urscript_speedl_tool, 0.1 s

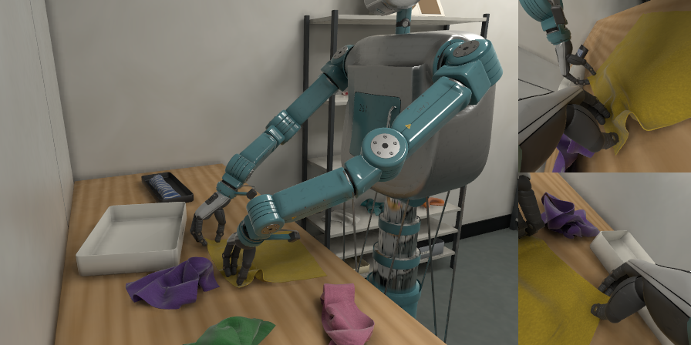R -149 510 1048, 0 100 0, -93 1 -38, 25, tips 15 27 124, 21 67 125, 4 67 125. L -66 517 862, -19 98 -8, 46 2 -89, 30, tips 15 -25 124, 21 -71 125, 4 -67 125. Base. Camera 532, -1 29 96, 100 2 0

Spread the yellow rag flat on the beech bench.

speedl(in_tool([0.000, 0.002, -0.035, 0.00, 0.00, 0.00]), a=5) # right
rq_move(154) # right
set_thumb([0.000, 0.000, 0.000]) # right
set_index([0.000, 0.000, 0.000]) # right
set_middle([0.000, 0.000, 0.000]) # right
speedl(in_tool([-0.005, 0.015, -0.030, -0.02, 0.03, -0.08]), a=5) # left
rq_move(131) # left
set_thumb([-0.003, 0.018, 0.000]) # left
set_index([0.000, -0.013, 0.000]) # left
set_middle([0.000, -0.011, 0.000]) # left
set_base([0.000, 0.000, 0.00])
